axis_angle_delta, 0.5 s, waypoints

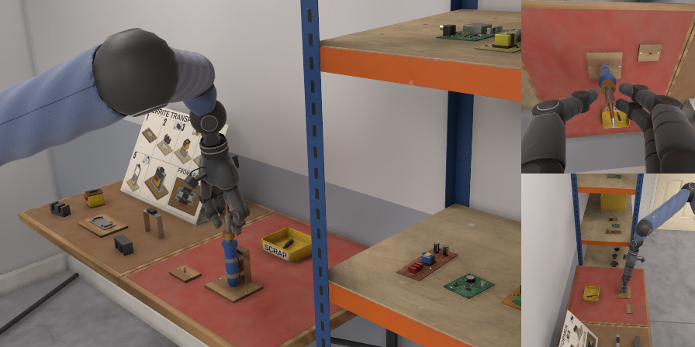R 698 -281 173, 15 11 -98, -13 99 9, 31, tips 0 -29 177, 15 27 178, -15 24 178. Base. Camera 90 -1566 800, 45 83 -34, 86 -50 -7

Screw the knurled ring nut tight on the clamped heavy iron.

position: -0.2 0.3 -1.7; rotation: -0.24 0.18 0.95 35.8; gripper: 3.6; thumb: 0.0 -0.1 0.0; index: 0.0 0.2 0.0; middle: 0.0 0.6 0.0
base: 0.0 0.0 0.0
